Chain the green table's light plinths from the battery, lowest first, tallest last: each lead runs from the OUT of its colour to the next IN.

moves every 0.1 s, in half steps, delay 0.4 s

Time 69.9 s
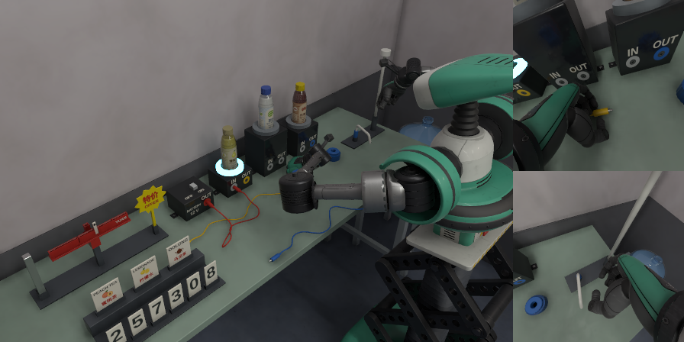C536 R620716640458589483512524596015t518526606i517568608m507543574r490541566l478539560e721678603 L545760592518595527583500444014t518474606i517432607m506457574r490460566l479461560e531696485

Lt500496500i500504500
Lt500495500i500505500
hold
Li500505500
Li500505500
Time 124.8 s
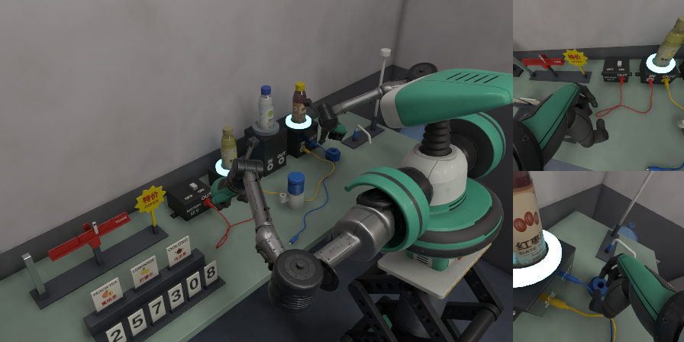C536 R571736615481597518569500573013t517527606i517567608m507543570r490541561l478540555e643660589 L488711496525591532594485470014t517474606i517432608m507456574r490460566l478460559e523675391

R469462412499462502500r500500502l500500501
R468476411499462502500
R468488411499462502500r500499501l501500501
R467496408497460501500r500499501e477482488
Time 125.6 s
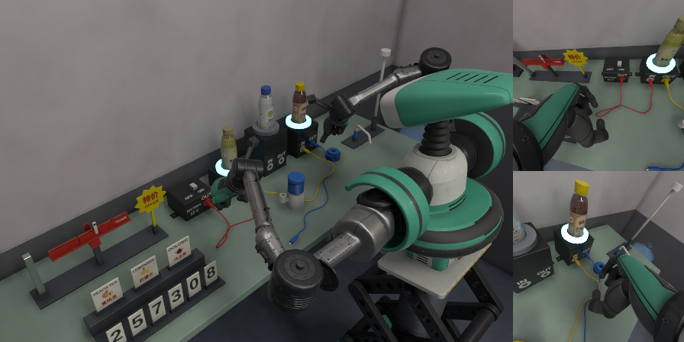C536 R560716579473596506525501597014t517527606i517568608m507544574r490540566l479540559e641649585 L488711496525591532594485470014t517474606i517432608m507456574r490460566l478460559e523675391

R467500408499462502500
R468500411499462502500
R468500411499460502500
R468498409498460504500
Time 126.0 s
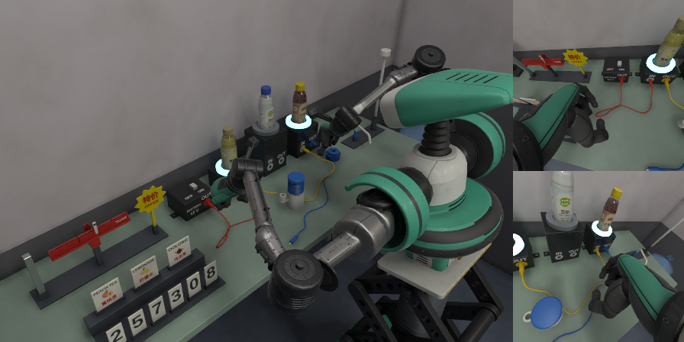C536 R553716559472596498497502600014t517527606i517568608m507544574r490540566l479539560e634647582 L488711496525591532594485470014t517474606i517432608m507456574r490460566l478460559e523675391

R467498408498462504500
R467500408499462502500
R466502410499462502500
R467508413499462502500e459502474
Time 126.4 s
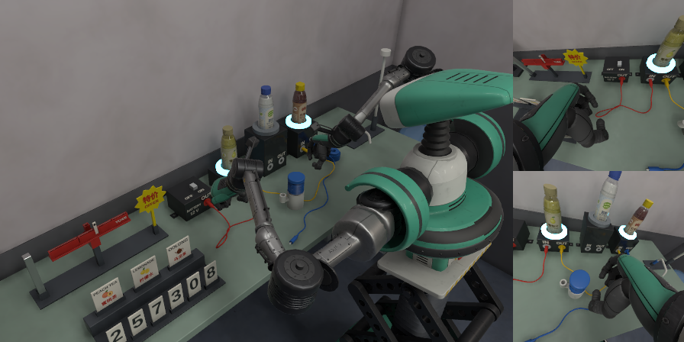C536 R546716539473596489468501595014t517527606i517568608m507544574r490540566l479539560e625647578 L488711496525591532594485470014t517474606i517432608m507456574r490460566l478460559e523675391

R470526416499462502500e454510470
R473548424498464504500
R478572443498468504500
R484590465499476502500
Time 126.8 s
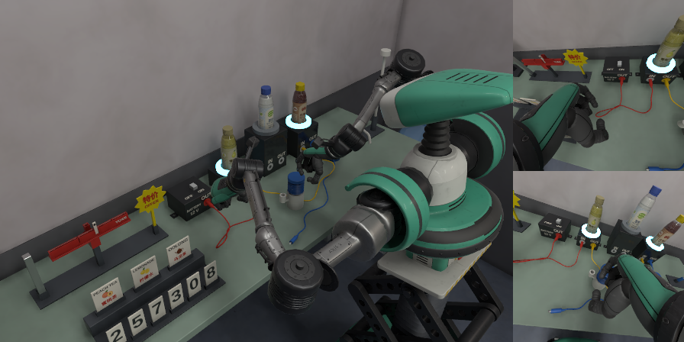C536 R539716519476595482443501582014t517527606i517568608m507544574r490540566l479539560e614647572 L488711496525591532594485470014t517474606i517432608m507456574r490460566l478460559e523675391

R493594484499484502500
R499588497499490502500
R501578503500492500500
R501566503500494500500
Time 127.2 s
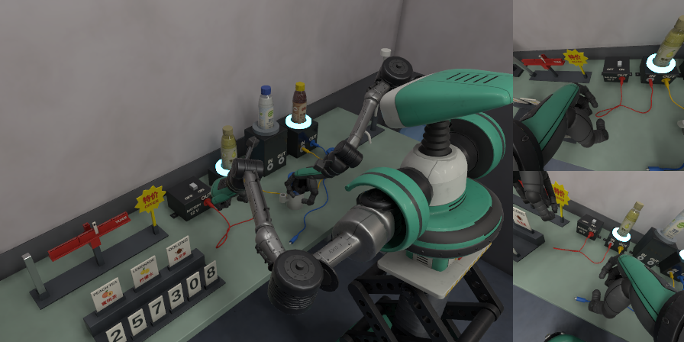C536 R534728504480595476424501565014t517527606i517568608m507544574r490540566l479539560e605654568 L488711495525591532594485470014t517474606i517432608m507456574r490460566l478460559e523675391

R502554501500496500500
R502542501500496500500
R502524501
hold
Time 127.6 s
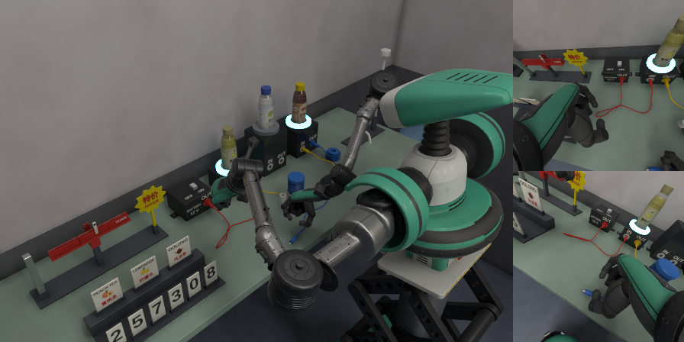C536 R534746503482595474419501558014t517527606i517568608m507544574r490540566l479539560e601664568 L488711496525591532594485470014t517474606i517432608m507456574r490460566l478460559e523675391

hold
hold
hold
R499500502
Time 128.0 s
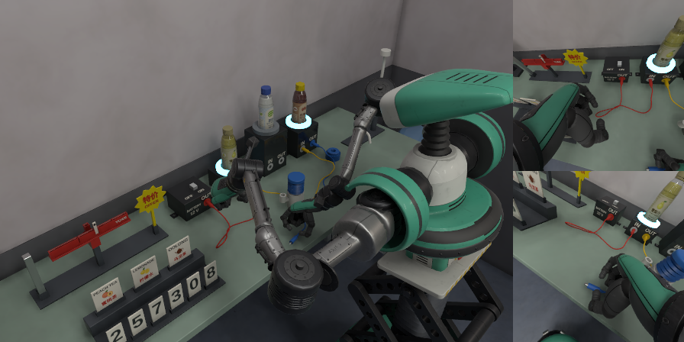C536 R534753503483595473417501556014t517527606i517568608m507544574r490540566l479539560e600667568 L488711496525591532594485470014t517474606i517432608m507456574r490460566l478460559e523675391

R499504502499500502500
R500508500
R500510500
R500508500
R500508500
R500510500
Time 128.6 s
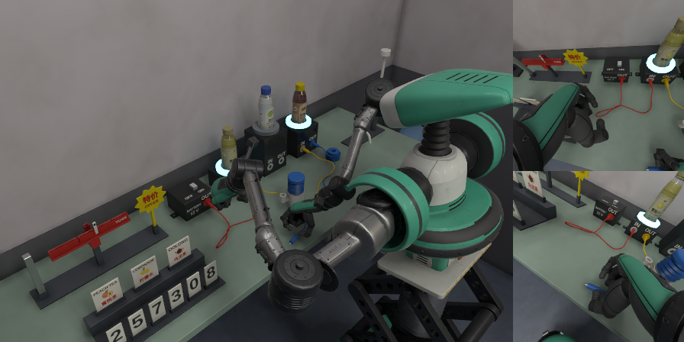C536 R534754503482595473418500557014t517527606i517568608m507544574r490540566l479539560e600668568 L488711496525591532594485470014t517474606i517432608m507456574r490460566l478460559e523675391

R502510501
R502510501
R500508500
R500508500
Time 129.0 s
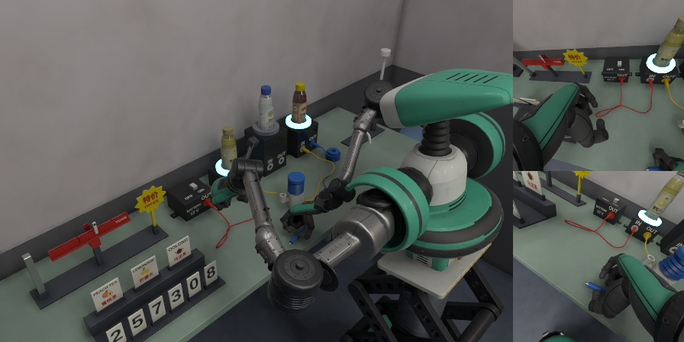C536 R534756503482595473418500557014t517527606i517568608m507544574r490540566l479539560e600669568 L488711496525591532594485470014t517474606i517432608m507456574r490460566l478460559e523675391

R500510500
R500510500
R500508500
R500508500
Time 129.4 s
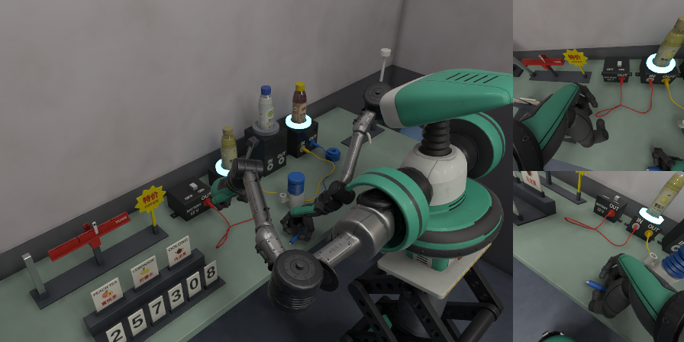C536 R534758503482595473418500557014t517527606i517568608m507544574r490540566l479539560e599671567 L488711496525591532594485470014t517474606i517432608m507456574r490460566l478460559e523675391

R500508500
R502508501e504518506
R502508501e507526509
R500506500e505522509
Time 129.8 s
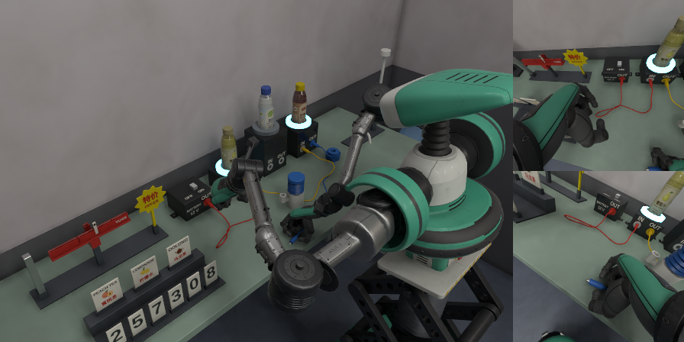C536 R534760503482595473418500557014t517527606i517568608m507544574r490540566l479539560e599672567 L488711496525591532594485470014t517474606i517432608m507456574r490460566l478460559e523675391

R500500500e500498500
hold
hold
hold
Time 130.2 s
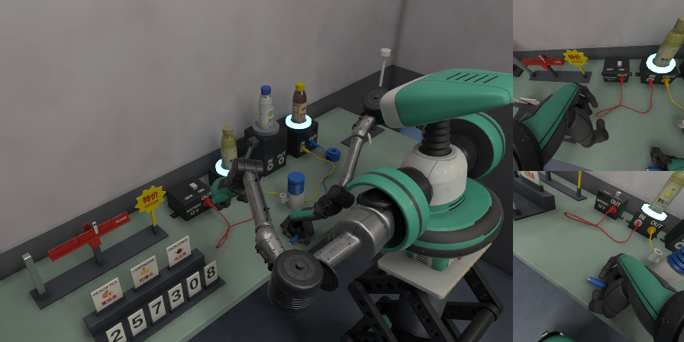C536 R534762503482594473418500557014t517527606i517567608m507544574r490540566l479539560e600676568 L488711496525591532594485470014t517474606i517432608m507456574r490460566l478460559e523675391

hold
hold
Rt500502500i500498500
Rt500505500i500495500
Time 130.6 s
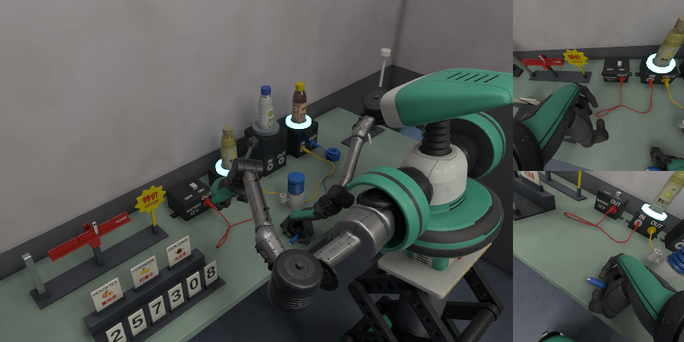C536 R534762503482594473418500557014t517527606i517568608m507544574r490540566l479539560e600675568 L488711496525591532594485470014t517474606i517432608m507456574r490460566l478460559e523675391

hold
Ri501495500
Ri501495500
Rt500501500i501495500
Rt500502500i500495500
Rt500503500i500495500
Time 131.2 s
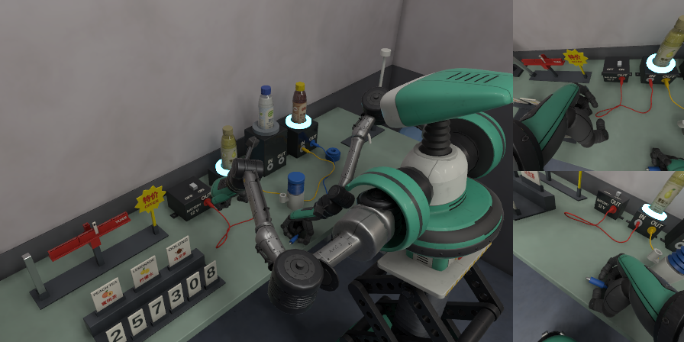C536 R534762503482594473418500557008t518531606i518563608m507544574r490540566l479539560e600675568 L488711496525591532594485470014t517474606i517432608m507456574r490460566l478460559e523675391

Rt500500501i500499500
Rt500502499i500498498r500500499l500500499
Rt501505497i501495496m500500497r500500497l501500497
R500500500t501507496i502493496
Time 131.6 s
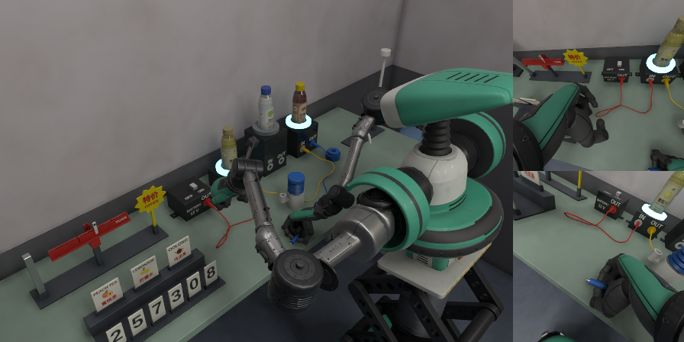C536 R534762503482594473418500557003t518532606i518558608m507544574r490540566l479539560e600675568 L488711496525591532594485470014t517474606i517432608m507456574r490460566l478460559e523675391

Rm500500497r500500497l501501497
Rt500506498m500500497r500500497l501501497
Rt500503499i500496499m500500497r500500497
Rt500502499m500500497r500500497l500500498
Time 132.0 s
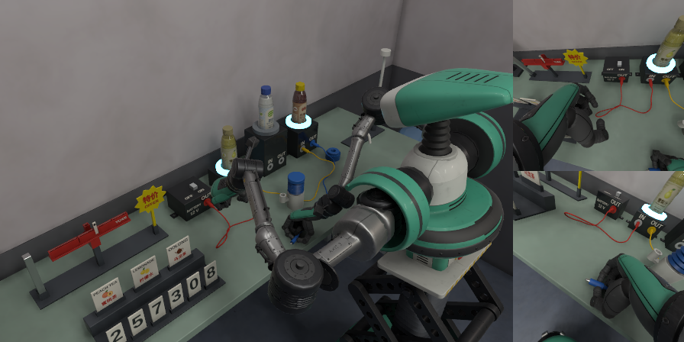C536 R534762503482594473418500557002t518534606i519557607m507544572r490540564l479539558e600675568 L488711496525591532594485470014t517474606i517432608m507456574r490460566l478460559e523675391

Rm500500497l500500498
R500496500i500496498m500500497r500501498l500501498
R502476501499502502500l500501499
R504452502497506501500
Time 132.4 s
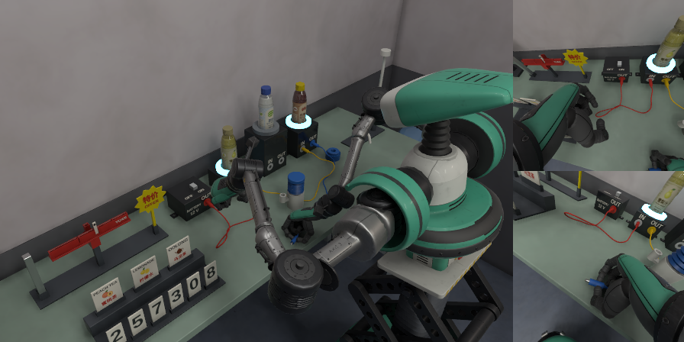C536 R534762503482594473418500557001t517534606i519557608m507544568r490540561l479540555e600675568 L488711496525591532594485470014t517474606i517432608m507456574r490460566l478460559e523675391

R515436515496516500500r499502499
R529434529494526500500
R541450543492532499500
R550470553492536499500t500503498i501495497m500501499
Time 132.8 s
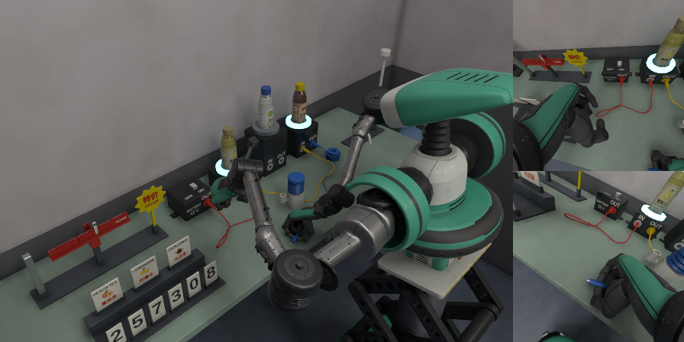C536 R534758503481594473418500557001t518534606i518557608m507544565r490541559l479541553e601672569 L488711496525591532594485470014t517474606i517432608m507456574r490460566l478460559e523675391

R554488557492538499500t500504498i501494497r500501499l500501499
R555498560492538499500t500505498i501493497m500501498
R554502563492536499500t501506497r500501498l500501499
R550502566490536498500t501507497i501492496l500500499e555500534
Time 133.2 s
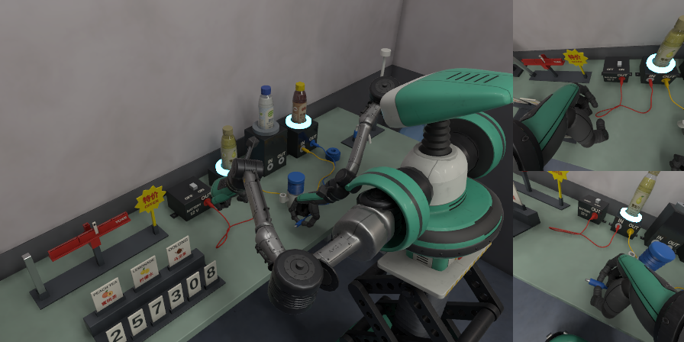C536 R540746510476593472431503572001t518534606i518557608m507544565r490542558l479541553e609667576 L488711496525591533594485470014t517474606i517432608m507456574r490460566l478460559e523675391

R545502568490538498500e555500529
R538500570492538499500e556502527
R533500572492536499500e557502524
R530502573492536499500t501504497i501495497
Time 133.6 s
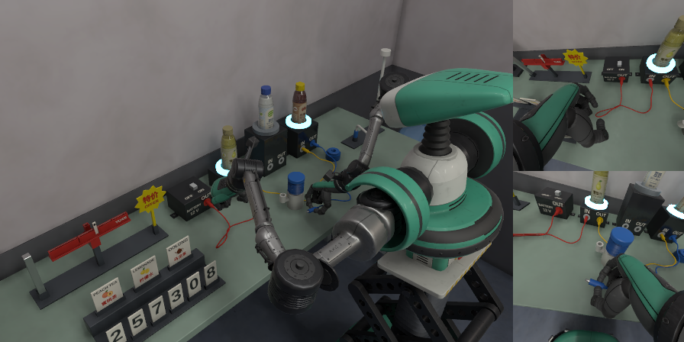C536 R551745524469591474453509588002t517534606i518557608m507545563r490543556l478542552e620668583 L488711496525591533594485470014t517474606i517432608m507456574r490460566l478460559e523675391

R521500574492536499500t501502498i501497498
R512500574492538499500m500500501r500500501l501500501
R501498570492538499500t500502499
R490498565492536499500m500499502r500499501
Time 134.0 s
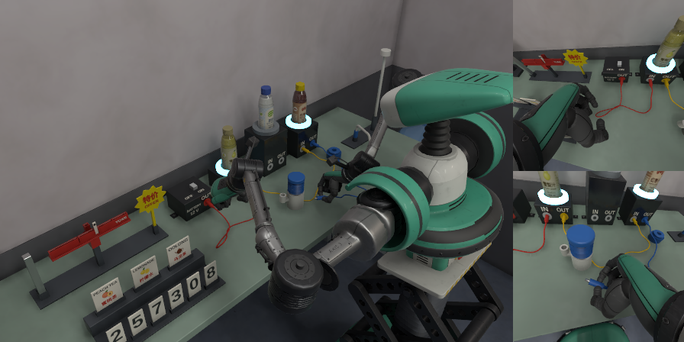C536 R559746539462590477479516596002t517534606i518556608m507545563r490543556l478542551e632668589 L488711496525591533594485470014t517474606i517432608m507456574r490460566l478460559e523675391

R476500559492536499500
R463500554492536499500
R450500548492536499500
R440498546492536499500
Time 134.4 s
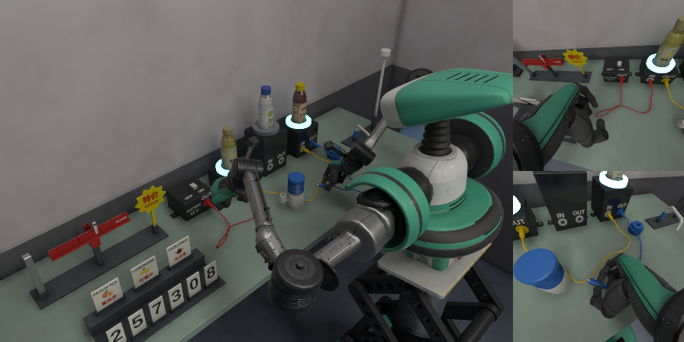C536 R560745555457589482506522597002t518534606i519557608m507545564r490543557l478542552e640670591 L488711496525591532594485470014t517474606i517432608m507456574r490460566l478460559e523675391

R437498543492536499500r500500501l500499501e446506484
R438500539491536501500t500504498i501495498r500501500e445508482
R442500535491534501500i501494497m500501499r500501499l500500499e450508479
R450502531493532501500t500505497m500501498e455510479
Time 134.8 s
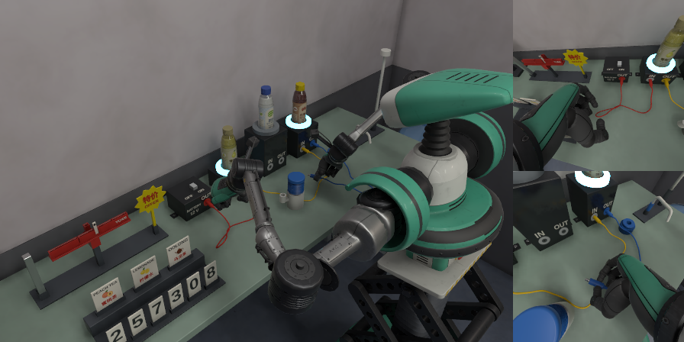C536 R551746566454588489532528591002t518534606i519557608m507544565r490542557l478542552e633672589 L488711496525591532594485470014t517474606i517432608m507456574r490460566l478460559e523675391

R464508524494532500500t501506497i501493496e460514481
R477514514494530500500t501507497i501492496
R486510507496520500500r500500499
R497502503t501506497i501494497
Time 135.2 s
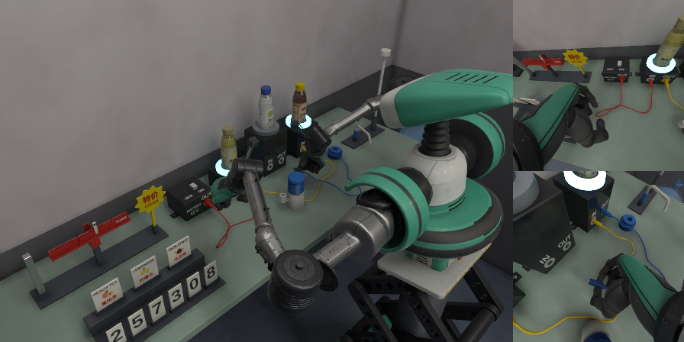C536 R538746575453588495554533577002t518534606i519557608m507545564r490543557l478541552e622673585 L488711496525591532594485470014t517474606i517432608m507456574r490460566l478460559e523675391

Rt500503498i500496498
Rt500502499i500497499
Rm500500501r500500501l501500501
Ri501496498
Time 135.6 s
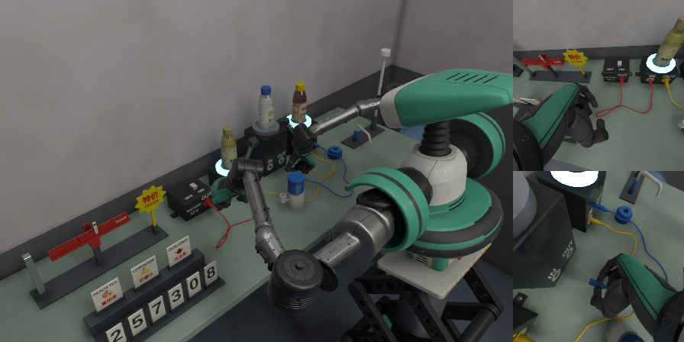C536 R533748578453588500567536565001t518534606i519556608m507545563r490543556l478541551e617676583 L488711496525591532594485470014t517474606i517432608m507456574r490460566l478460559e523675391

Rm500499502r500500502
hold
R497500501
R484508508498502499500
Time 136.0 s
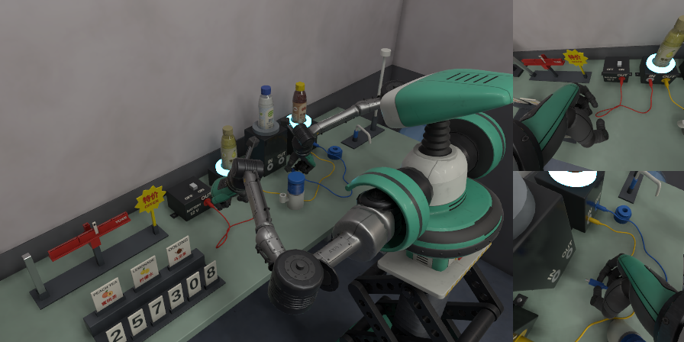C536 R533748578453588500567536565002t518534606i518557608m507545563r490543556l478541551e617676583 L488711496525591532594485470014t517474606i517432608m507456574r490460566l478460559e523675391

R465520516497504497500
R457524519497504497500
R457522519497502497500t500503498
R464516520498502499500t501504498i501495497m500500499r500500499
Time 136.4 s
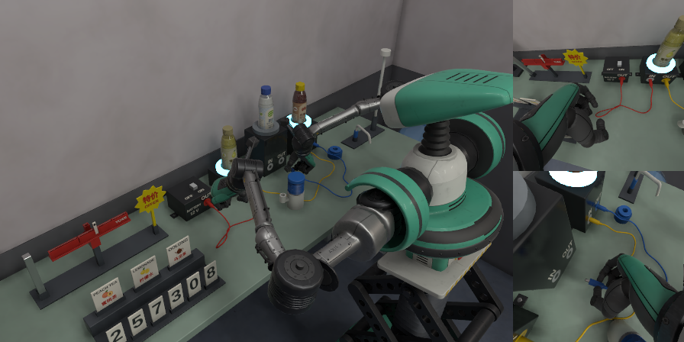C536 R533748578453588500567536565002t518534606i519557608m507544565r490543558l479541552e616677582 L488711496525591532594485470014t517474606i517432608m507456574r490460566l478460559e523675391

R473510519498502499500i501494497m500501499
R481504516t500504498i500495497m500501498r500500498l500500499
R486500512t500503498i500497498m500500499r500500499
R492498510m500500501l500500501
